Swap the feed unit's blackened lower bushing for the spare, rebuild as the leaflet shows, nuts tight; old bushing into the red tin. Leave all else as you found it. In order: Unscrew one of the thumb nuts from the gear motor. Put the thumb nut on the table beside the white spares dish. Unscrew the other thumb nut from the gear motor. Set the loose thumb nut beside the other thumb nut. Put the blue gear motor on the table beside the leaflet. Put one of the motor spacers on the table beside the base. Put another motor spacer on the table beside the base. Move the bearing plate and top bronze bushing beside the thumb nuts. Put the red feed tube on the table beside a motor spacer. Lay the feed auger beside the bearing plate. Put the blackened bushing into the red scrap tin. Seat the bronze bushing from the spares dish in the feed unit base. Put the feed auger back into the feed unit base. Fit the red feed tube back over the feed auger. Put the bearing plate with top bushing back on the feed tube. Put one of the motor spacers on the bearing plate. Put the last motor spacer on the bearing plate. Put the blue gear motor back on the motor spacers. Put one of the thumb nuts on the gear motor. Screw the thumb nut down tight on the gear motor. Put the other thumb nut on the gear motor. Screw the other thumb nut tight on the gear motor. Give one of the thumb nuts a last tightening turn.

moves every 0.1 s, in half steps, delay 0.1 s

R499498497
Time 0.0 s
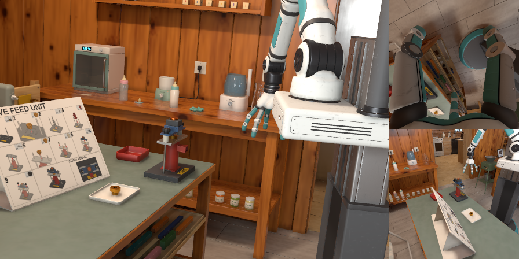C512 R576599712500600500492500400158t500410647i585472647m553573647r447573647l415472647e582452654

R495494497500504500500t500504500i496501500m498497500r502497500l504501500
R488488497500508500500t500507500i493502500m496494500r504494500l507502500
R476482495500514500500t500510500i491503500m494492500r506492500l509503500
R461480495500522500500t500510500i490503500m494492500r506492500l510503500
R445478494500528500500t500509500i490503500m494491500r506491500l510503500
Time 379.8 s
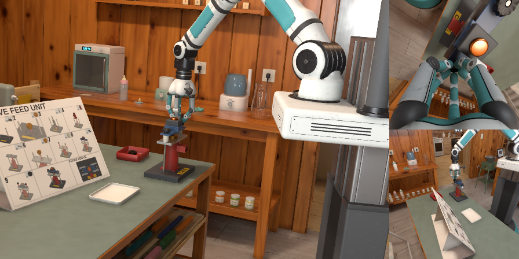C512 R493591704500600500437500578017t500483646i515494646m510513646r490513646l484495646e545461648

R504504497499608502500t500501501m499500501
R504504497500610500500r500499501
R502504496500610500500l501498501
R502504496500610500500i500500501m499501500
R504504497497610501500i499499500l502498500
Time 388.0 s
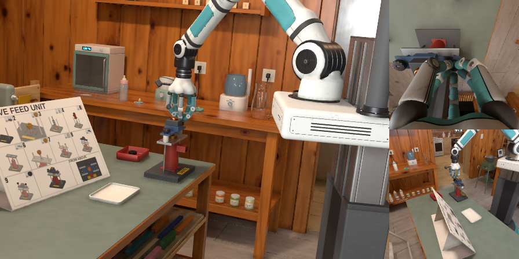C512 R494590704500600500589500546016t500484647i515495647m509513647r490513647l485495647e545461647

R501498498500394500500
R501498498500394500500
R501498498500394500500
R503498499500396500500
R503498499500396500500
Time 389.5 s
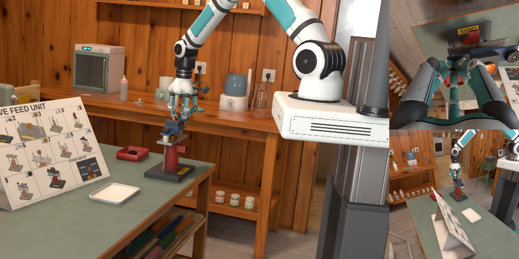C512 R493590704500600500404500471016t500484647i515495647m509513647r490513647l485495647e545461647

R503500499500410500500
R503508499500450500500
R503514499
R501516498
R502516496
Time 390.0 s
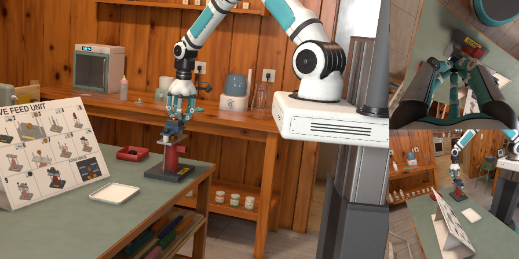C512 R493592704500600500431500427016t500484647i515495647m510513647r491513646l485495646e545462648

hold
R503516499t500501500
Rr500501500
hold
R504516497500518500500
R502516496500558500500i500499500
R501516498500592500500r500500501l500500501
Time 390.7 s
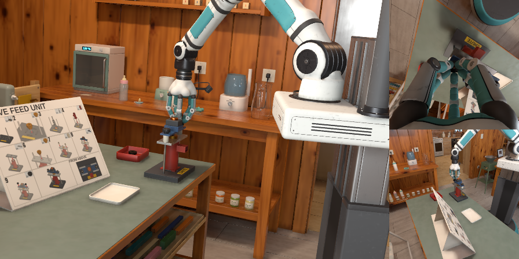C512 R494592704500600500419500441016t500484647i515495646m510513646r491513646l485495646e545462648

R501516498498604499500i500500501
R504516497498608499500
R504516497500608500500
R502516496500608500500
R502516496498608499500m498501500
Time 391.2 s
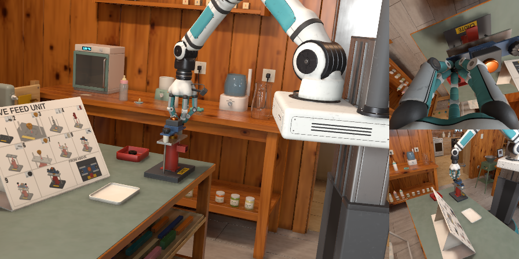C512 R493592705500600501406499534016t500484647i515495647m510513647r491513647l485495647e545462648

R502516496498608499500
R504516497498608499500
R504516497500608500500
R502516496500608500500t500499500
R502516496499608502500r499500500
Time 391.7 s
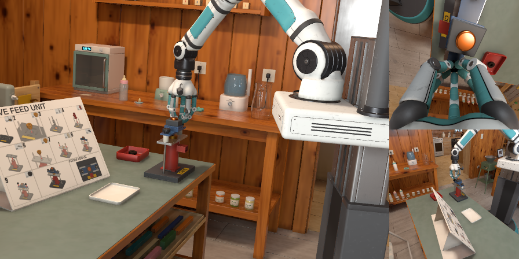C512 R493592705500600501467499594016t500484646i515495647m509513647r491513647l485496647e545462648

R504516497497608501500
R504516497497608501500l500499500
R502516496498608499500i501501500
R502516496500608500500l500498500
R502516496500608500500m501499500r498500500
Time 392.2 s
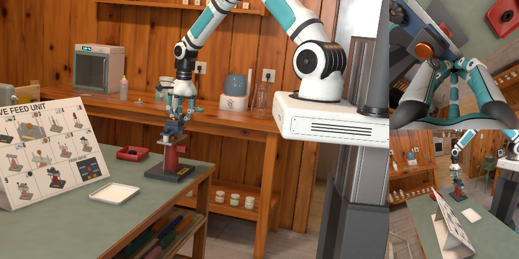C512 R493592705500600500568500574016t500484646i515495646m508513646r491513646l484496646e545462648

R502516496500608500500r499500501
R502514496498608499500l500498501
R502514496497608501500t500500501
R502514496499608502500i501502501r498499501
R502514496500608500500
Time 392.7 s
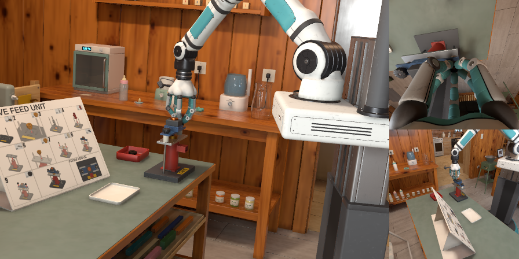C512 R494592704499600500599501484016t500484647i515494646m509513646r491513646l485496646e545462648

R501514498500596500500
R501516498498556499500m501499501
R501516498498520499500r497499501l500497501
hold
R502516496500502500500r496498501
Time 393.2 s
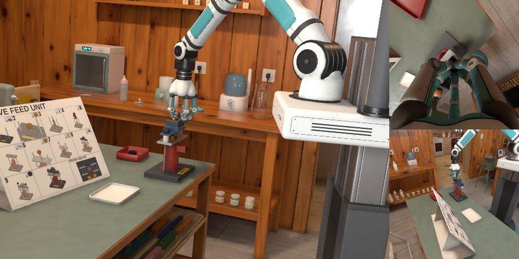C512 R494592705500600500583500444016t500484647i515494647m510513647r492514647l484496647e545462648

Rt500500499i502503501
hold
R501512498i502503500
R501504498m500501500l501497500
R501492498
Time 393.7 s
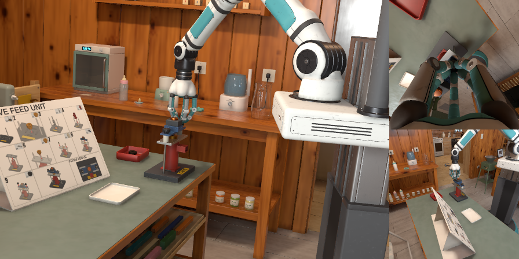C512 R494592704500600500583500444016t500484646i516496647m510512647r490512647l485495647e545462648

R501476498500498500500
R501462494500492500500i499499500r501501500l500501500
R500452487500482500500i499498500l499502500
R496448476500474500500r502501499
R488454459500468500500
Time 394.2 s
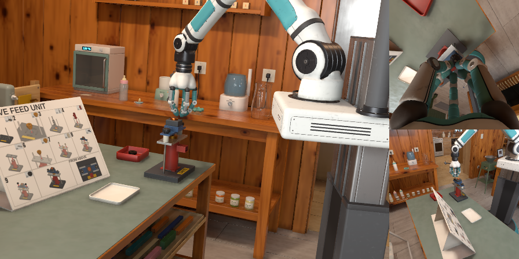C512 R493582702500600500589500454016t500484646i516496647m510513647r490512647l485494647e548456643

R483466443500464500500l500501500
R477480432500462500500
R478494430500462500500
R478508430500462500500
R479518432499462502500
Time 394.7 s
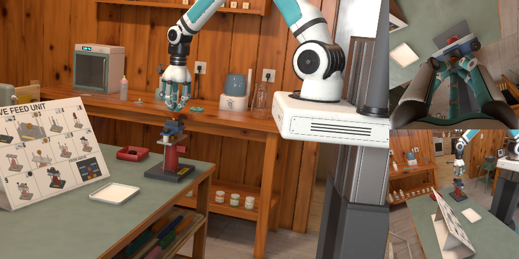C512 R487579685500600501599500487016t500484646i516495647m510513647r490513646l485495647e547451634

R481526442497464501500
R487532454498468499500
R491532467500476500500
R496528480500482500500
R499520488499488502500
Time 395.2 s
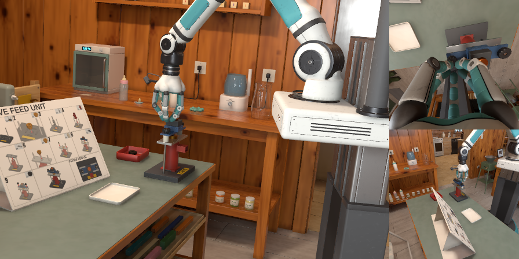C512 R483587674501600500599499514016t500484646i516495647m510513647r490513646l485495647e543453632

R500514496499492502500
R503510499
R502508501500498500500
hold
hold
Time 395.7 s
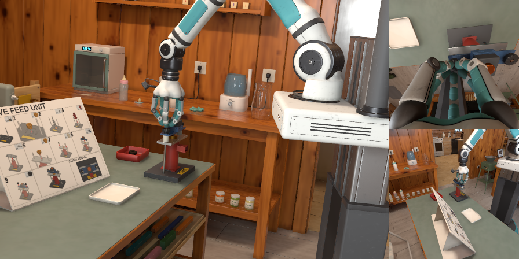C512 R482590673500600500598500518016t500484646i516495647m510513647r490513646l485495647e541454633

hold
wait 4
R503498499500456500500
R503498499500412500500
R503498499500396500500
R501498498500396500500
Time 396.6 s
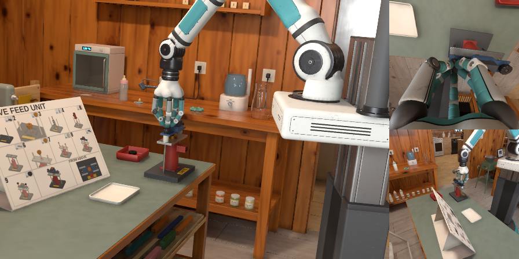C512 R482590673500600500577500564016t500484646i516495647m510513647r490513646l485495647e541454632

R501498498500394500500
R502498501500394500500
R502498501500394500500
R502500501500394500500
R503500499500394500500
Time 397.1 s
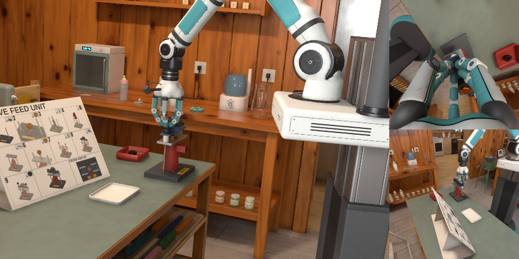C512 R482590673500600500489500599016t500484646i516495647m510513647r490513646l485495647e541454632

R503498499500396500500
R503498499500396500500
R503500499500402500500
R502510501500438500500
R502518501500478500500
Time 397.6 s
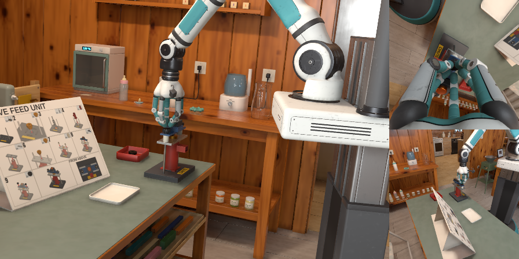C512 R483590673500600500420500559016t500484646i516495647m510513647r490513646l485495647e541455633

R500520500500496500500
R503518499500508500500
R504516497498544499500r500503502
R504516497498584499500
R504516497498604499500t500500501
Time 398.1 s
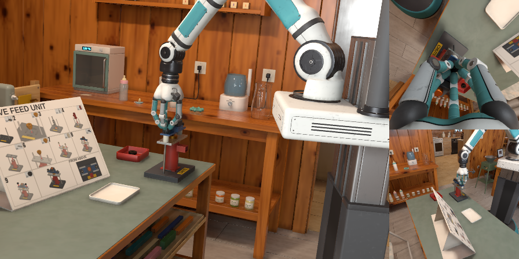C512 R482592674500600501431499572015t500484646i515493646m510513647r492512645l484497647e540456633

R504516495498610499500m499500500r497503503l501498500
R504516495498610499500t500499501i501504500l501497500
R504516497498610499500r496503503l501496500
R504516497500610500500i501504500r495503504
R503516495500610500500i501504500r493503504l502496500
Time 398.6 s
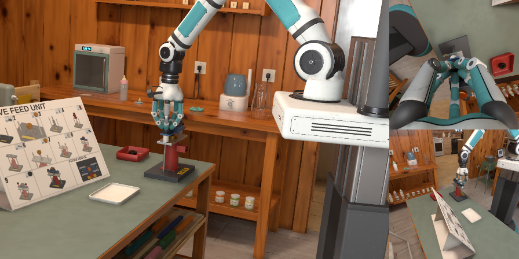C512 R482592674500600501532499595014t500485646i515494646m509513647r494513645l483497647e540456633

R503516495499608502500t500498501l502496500
R503516495497608501500r491503504l502495500
R502516496497610501500t500498501i499499500
R502516496500610500500i499498500r489503505l503495500
R502516496500610500500t500497501r488503505
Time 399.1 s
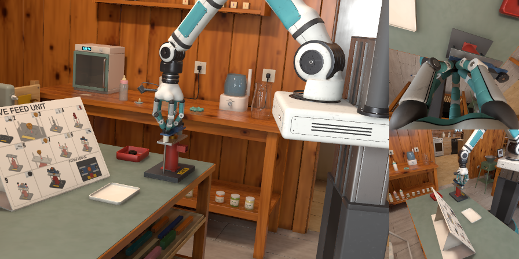C512 R483592674500600500594500534014t500485646i516496647m510513647r496513645l484496647e540456634

R500516496500610500500r487504505
R501516498500594500500r486504505
R501516498500552500500r485504506l503495500
R501516498500518500500
Rr484504506
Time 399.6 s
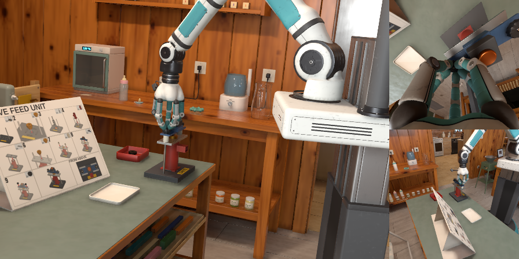C512 R483592673500600500593500464016t500482647i515494646m510513647r496513645l484495647e540456634

Rt500501500r483504506
R499512497r482504506
R499504497r481504506
R499490497r480505506
R502470496r482505506l503498499
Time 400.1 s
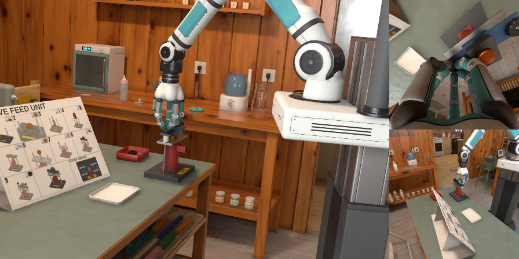C512 R482591673500600500593500463021t500483647i515495646m509513647r482514649l486491647e541455633

R504454500t500498500i502499500m502502500r499503500l497501500
R507454503t500495500i506498500m504505500r508502497l493502500
R515462516t500491500i509497500m506507500r508504496l489501500
R528470535t500490500i511497500m506509500r502507497l488499500
R540474555t500489499i512497500m507510500r497509498l488497500
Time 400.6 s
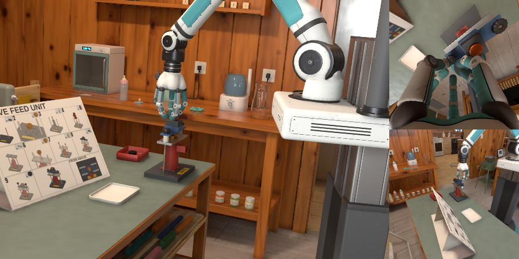C512 R486580679500600500593500463036t500474647i524492646m515521647r484521647l476492646e546451631

R554478572t500489499i512496500m507510500r495510499l488496500
R562478585t500488500i512496500m507510500r494510500l488496500
R566480589t500488500i512496500m507510500r493510500l488496500
R568484590
R568488590t500496500
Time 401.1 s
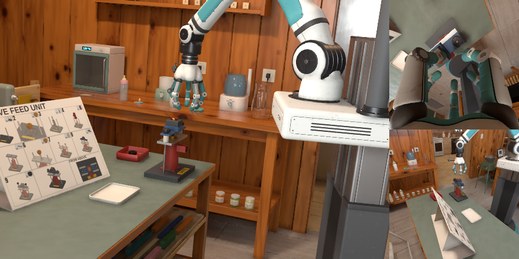C512 R503576702500600500593500463068t500457646i540487646m524534647r476534646l460487646e554450639

R565490586
R562492580
R552496571
R542500556
R532502540
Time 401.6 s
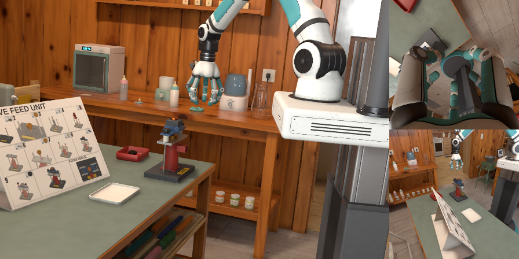C512 R516575720500600500593500463070t500457647i541487646m525535647r475535646l459487646e559454648

R521504526
R515504516
R508504506
R504504502
R503502499
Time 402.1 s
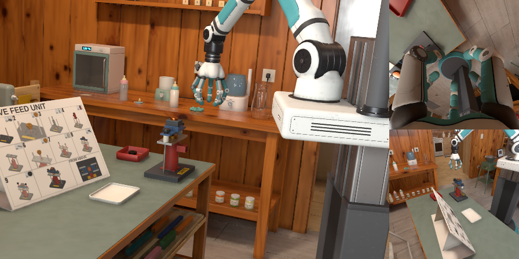C512 R519576725500600500593500463070t500457647i541487646m525535647r475535646l459487646e560455651

hold
hold
hold
hold
hold
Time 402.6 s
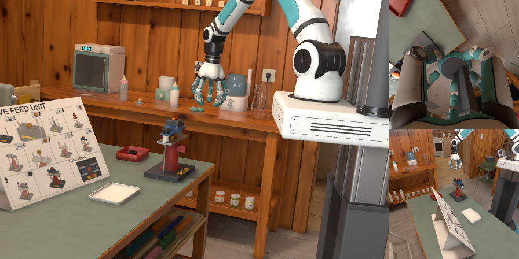C512 R520576725500600500593500463070t500457647i541487646m525535647r475535646l459487646e560455651

hold
hold
hold
hold
hold
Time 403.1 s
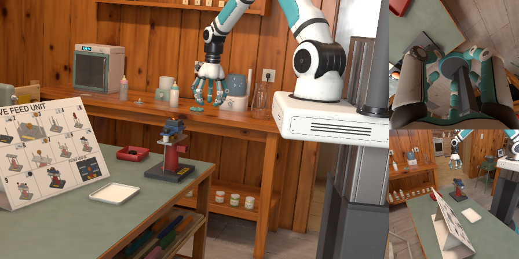C512 R519576725500600500593500463070t500457647i541487646m525535647r475535646l459487646e560455651

done
